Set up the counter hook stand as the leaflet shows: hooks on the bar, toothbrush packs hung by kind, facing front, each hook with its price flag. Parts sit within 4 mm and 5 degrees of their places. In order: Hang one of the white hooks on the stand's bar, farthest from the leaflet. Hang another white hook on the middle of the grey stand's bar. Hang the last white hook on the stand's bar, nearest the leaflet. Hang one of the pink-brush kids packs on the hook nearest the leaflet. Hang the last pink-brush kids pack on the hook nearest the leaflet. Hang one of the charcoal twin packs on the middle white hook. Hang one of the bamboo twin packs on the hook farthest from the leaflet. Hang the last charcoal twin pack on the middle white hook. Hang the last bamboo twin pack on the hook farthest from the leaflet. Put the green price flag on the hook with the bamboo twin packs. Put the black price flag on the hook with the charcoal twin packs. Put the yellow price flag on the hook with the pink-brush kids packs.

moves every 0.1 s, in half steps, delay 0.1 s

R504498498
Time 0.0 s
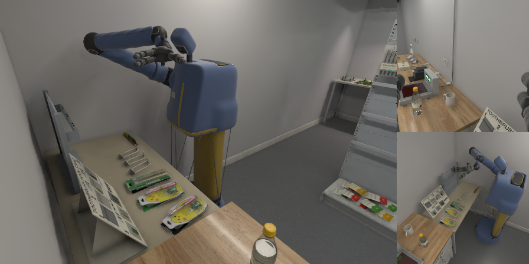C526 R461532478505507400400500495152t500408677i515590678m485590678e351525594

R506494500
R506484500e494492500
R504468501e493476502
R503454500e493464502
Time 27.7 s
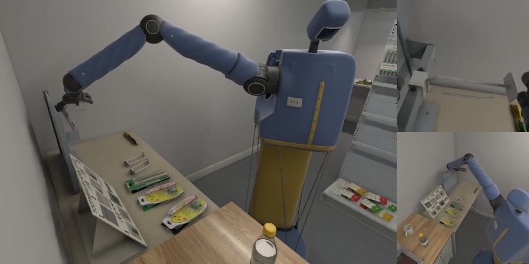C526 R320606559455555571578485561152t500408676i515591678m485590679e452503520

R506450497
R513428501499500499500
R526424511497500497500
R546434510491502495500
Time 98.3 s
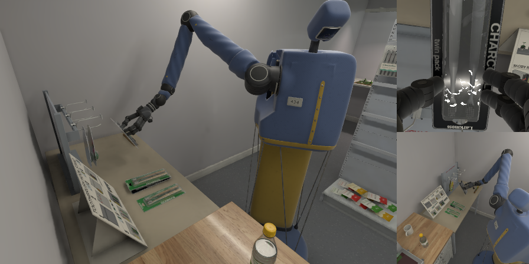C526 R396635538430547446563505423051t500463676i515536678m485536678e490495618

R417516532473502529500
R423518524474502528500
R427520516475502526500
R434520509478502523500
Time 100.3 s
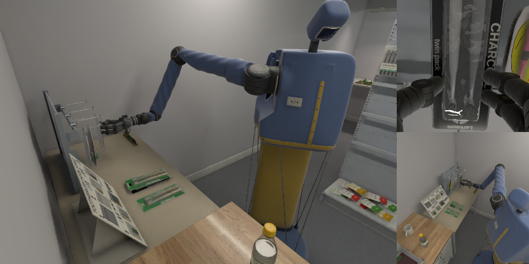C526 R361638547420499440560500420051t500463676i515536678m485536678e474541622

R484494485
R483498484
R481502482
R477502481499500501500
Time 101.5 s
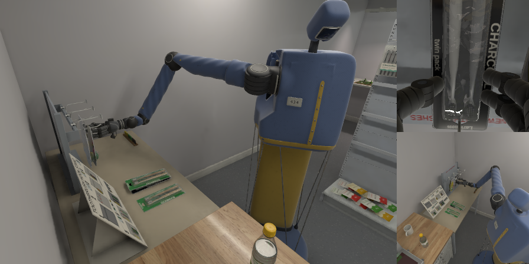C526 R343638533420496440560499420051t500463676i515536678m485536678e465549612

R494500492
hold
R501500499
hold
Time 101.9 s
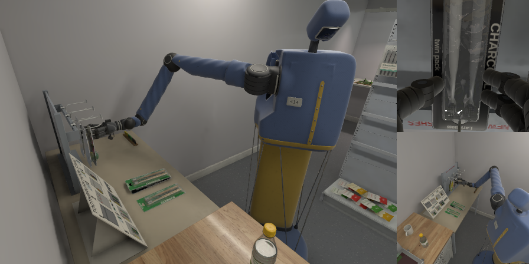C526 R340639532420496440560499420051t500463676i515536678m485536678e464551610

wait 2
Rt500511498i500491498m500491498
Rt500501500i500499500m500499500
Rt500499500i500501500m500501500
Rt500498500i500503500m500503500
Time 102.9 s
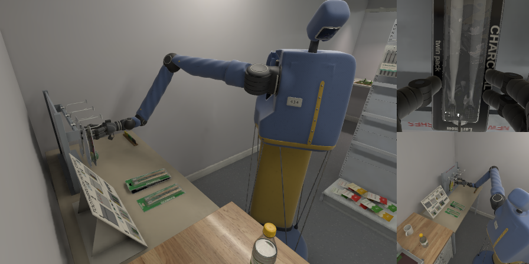C526 R340640531420496440560500420060t500458676i515540678m485540678e463551609

hold
hold
R503496500
hold
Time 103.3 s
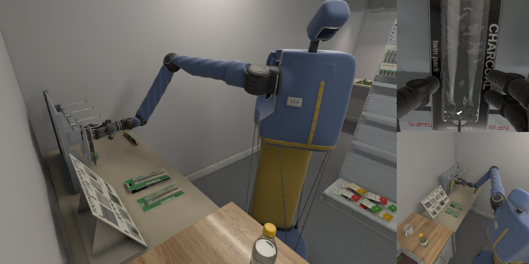C526 R340639532420496440560500420064t500456676i515542678m485542678e464551610

hold
R519496512
R539496526
R559496542501500499500
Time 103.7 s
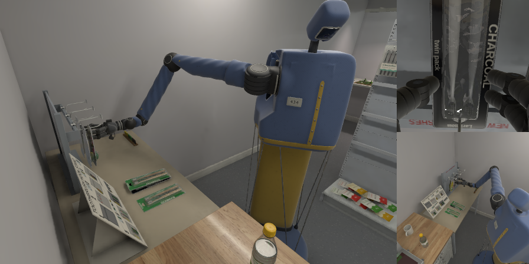C526 R343639533420496440560500420064t500456676i515543678m485542678e464550610

R571496550503498497500
R576496547505498494500
R575498535508500488500
R565504507512500481500
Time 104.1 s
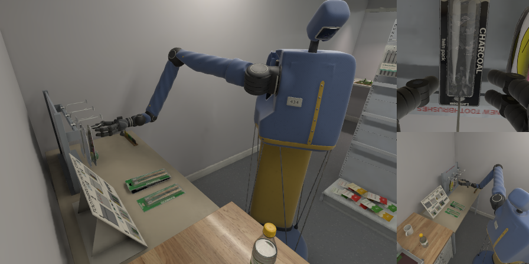C526 R357639542420501440560500420064t500456676i515543678m485542678e470543618

R553510481516498477500
R545514458520498473500
R542514449522500468500
R544516445522500465500
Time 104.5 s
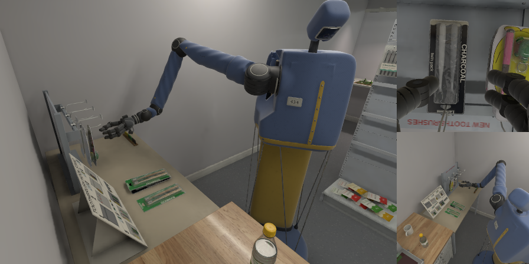C526 R368643538422521442560499420064t500456676i515543678m485542678e476529621

R545516446524498465500
R549516445524498465500
R549516448524500465500
R551516446522500465500
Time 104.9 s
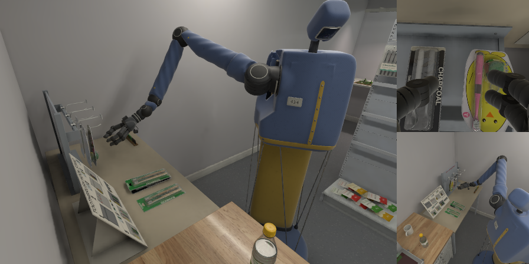C526 R376647529429545446559498419064t500456676i515543678m485542678e478513617

R552518445522500465500
R554518446524500465500
R556520446524502465500e477480454
R559520446524502465500
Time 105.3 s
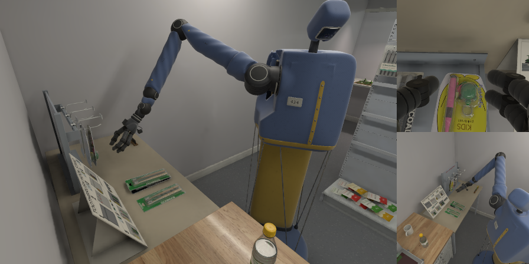C526 R389652517444571458558497419064t500456676i515543678m485542678e477503609

R562520446524502465500
R564522447524502465500
R568524446523502467500
R571524446523502467500
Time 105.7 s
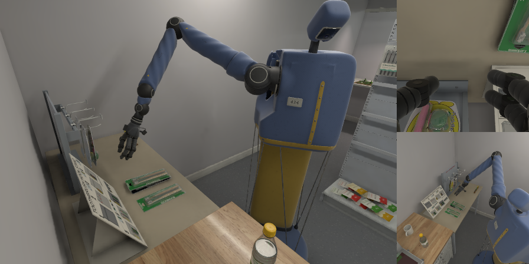C526 R402658506462588472556497417064t500456676i515543678m485542678e472501599

R573526445524502465500
R578528447524502465500
R578528450523502467500
R571524454520502473500
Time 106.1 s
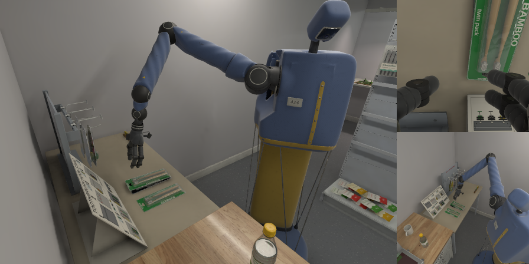C526 R418664496483598488554499416064t500456676i515543678m485543678e462508587

R564522461518502475500
R549516472514500483500
R533510482508500488500
R517502491504500493500
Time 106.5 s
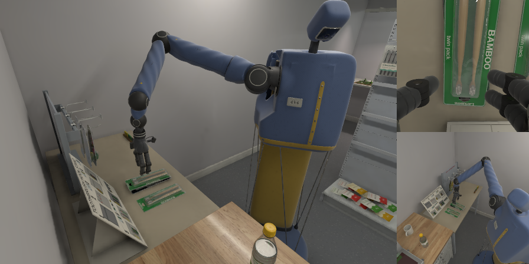C526 R429668489498600499553500415064t500456676i515543678m485543678e454520578

hold
hold
hold
hold
R503512500
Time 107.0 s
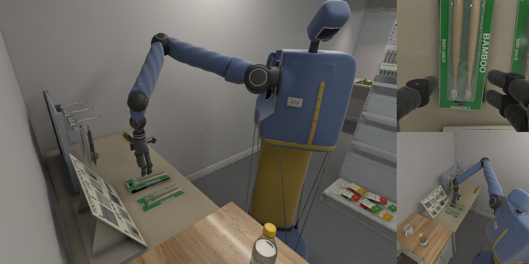C526 R431669488500600500553500415064t500456676i515543678m485543678e452522577

R503528500
R503540500
R501540499500502503500
R503534500
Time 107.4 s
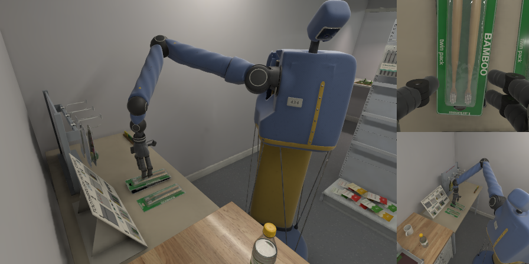C526 R431674488500600500553500415064t500456676i515543678m485543678e451526575

R503528500
R501520501
R503514503
hold
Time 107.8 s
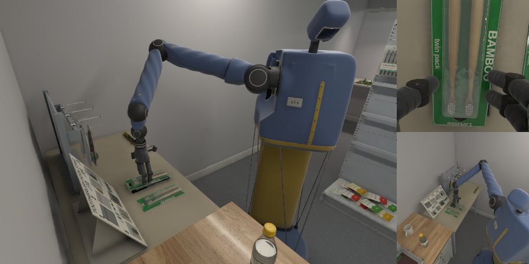C526 R430681488499600500553501415064t500456676i515543678m485543678e449530574

hold
R503496500
hold
Rt500504500i500495500m500496500
Rt500512500i500488500m500488500
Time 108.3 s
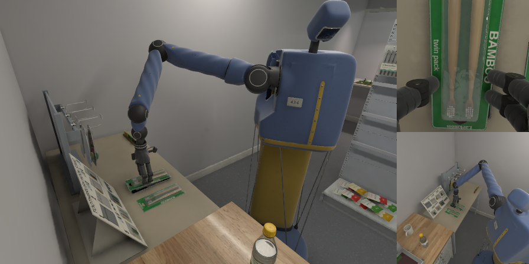C526 R431682488499600500553501415064t500456676i515543678m485543678e449531573

Rt500505500i500496500m500497500
Rt500511498i500491498m500491499
Rt500518495i500487496m500487497
Rt500519494i500485496m500485496
Rt500521494i500484496m500484496
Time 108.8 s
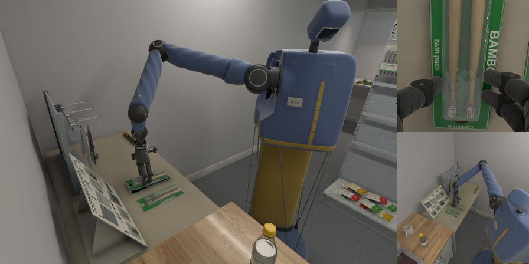C526 R431682488499600500553501415052t500462676i515536678m485537678e449531573

Rt500520495
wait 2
R501466501
R502436504
R498414514496500504500
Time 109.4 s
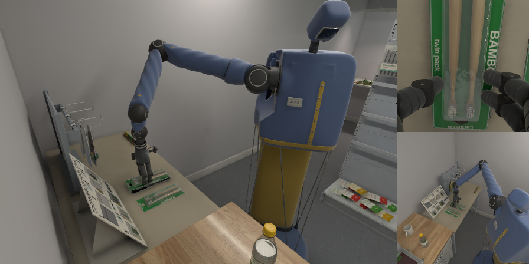C526 R430681488499600500553501415051t500463676i515536678m485536678e450530574

R492410529493498507500
R483412550489498514500e553408555
R475424567485498519500
R468432580481498523500
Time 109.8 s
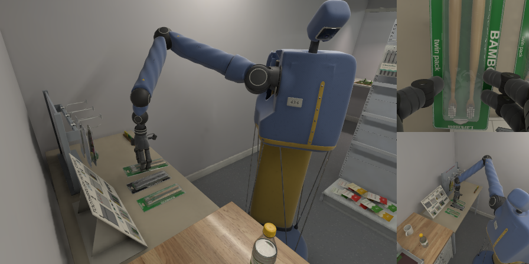C526 R428663493493600496553500415051t500463676i515536678m485536678e458512582

R464438587480498525500
R459440590480498527500
R455444589478498529500
R450448588478498529500
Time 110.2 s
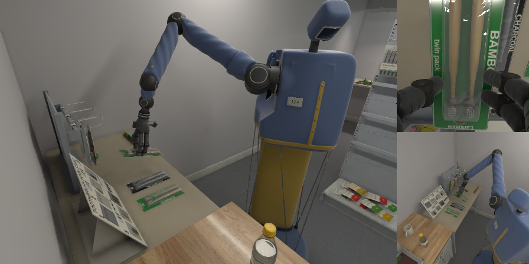C526 R420650510476595482555498416051t500463676i515536678m485536678e476494599

R447454588477498530500
R443458587477498530500e576516594
R439464585477500533500
R435470584477500533500
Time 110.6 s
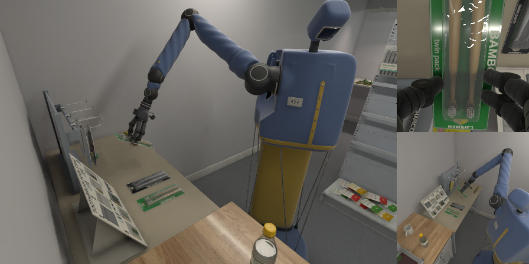C526 R408640528457584467556497418051t500463676i515536678m485536678e494490618

R432474581477498533500
R427480577477498533500
R424488574477498533500
R420494570478498535500
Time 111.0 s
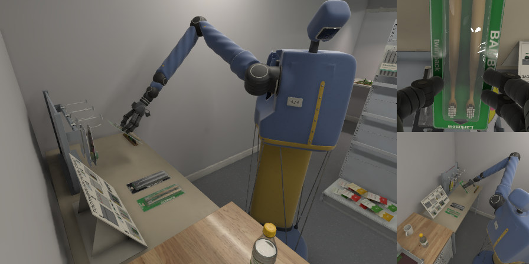C526 R393635545440566455558496419051t500463676i515536678m485536678e505500635

R417500568478500535500
R417506559478500532500e484614534
R420510553480500530500e472614521
R421512546481500529500
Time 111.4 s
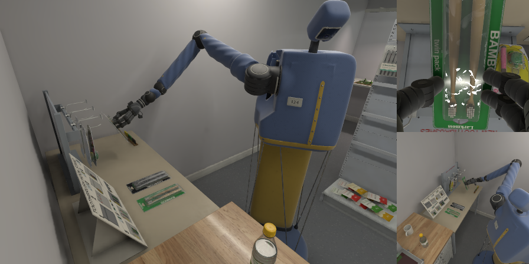C526 R376634560428543445560497420051t500463676i515536678m485536678e507520645

R425514542482500527500
R426516540484500526500
R432516535485502524500
R436518530487502523500
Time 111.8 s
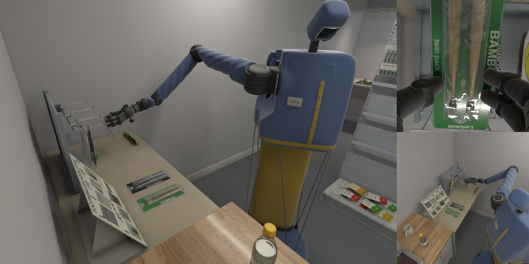C526 R361637569423524441561498421051t500463676i515536678m485536678e503543648

R439518527486502520500
R441518524488502519500
R452514518492502514500
R468508511493502510500
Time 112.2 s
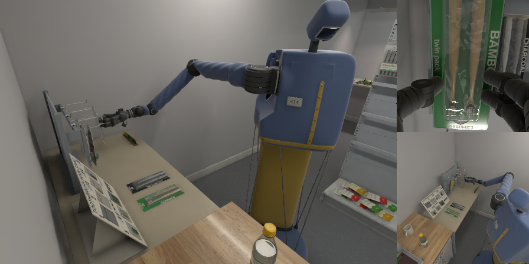C526 R345641576421504439561499421051t500463676i515536678m485536678e498567645

R485502508
hold
hold
hold
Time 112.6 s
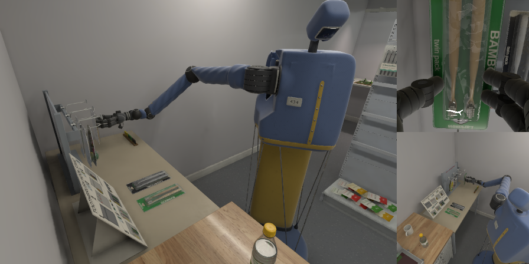C526 R341643578421498439561499421051t500463676i515536678m485536678e496575643

hold
hold
R501498496
R500498494
hold
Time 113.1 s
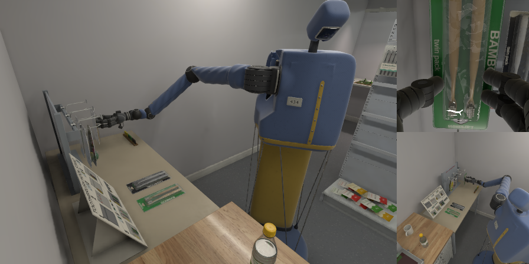C526 R341643578420498440561499420051t500463676i515536678m485536678e496575643

hold
hold
R498490496
R496482493
R493474490
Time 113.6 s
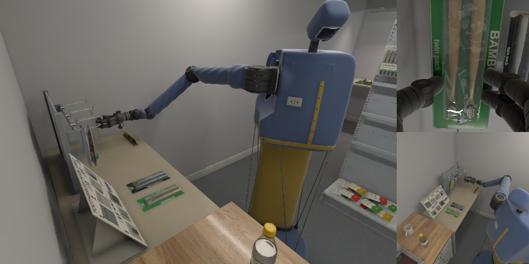C526 R340643578420498440560499420051t500463676i515536678m485536678e496575643

R491472492500502500500
R490474490
R488480489
R485488486499500501500
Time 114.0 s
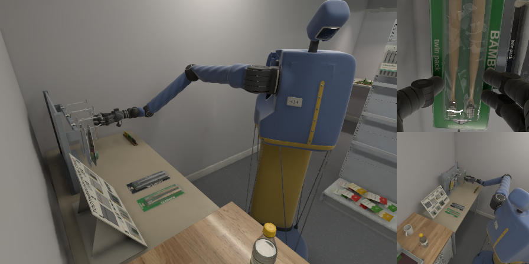C526 R338638577420498440560499420051t500463676i515536678m485536678e495572643

R483494484
R481500482
R481502482499502501500
R478502479
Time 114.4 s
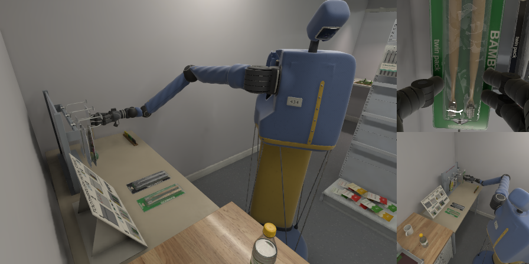C526 R334637574420497440560499420051t500463676i515536678m485536678e492574640

R472500474499500501500
R468500470499500501500
R465500470
R462496467500500503500
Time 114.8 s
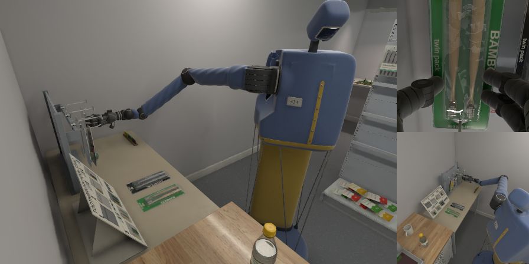C526 R328638569420496440560498420051t500463676i515536678m485536678e488578636

R464496469500500503500
R468498473499502501500
R477498478e482536472
R487498485e488538481
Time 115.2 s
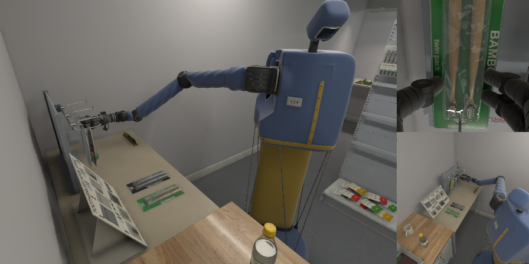C526 R320639563420494440560499420051t500463676i515536678m485536678e482583629

R496500493e495536487
R500500497
hold
hold
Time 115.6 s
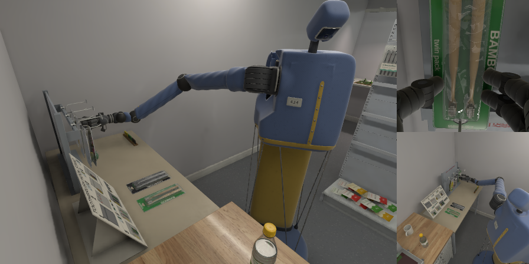C526 R318639562420494441560498420051t500463676i515536678m485536678e482586629

R504498498
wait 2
Rt500515497i500488498m500488498
Rt500505499i500496499m500496499
Rt500499500i500501500m500501500
Rt500498500i500502500m500502500
Rt500497500i500503500m500503500
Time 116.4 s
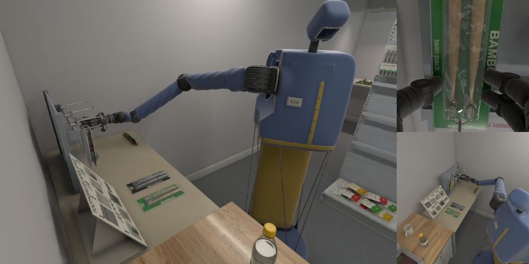C526 R318640562420494441559498420054t500461676i515537678m485538678e482586629

Rt500496500i500504500m500504500
Rt500496500i500505500m500504500
hold
Ri500502500m500502500
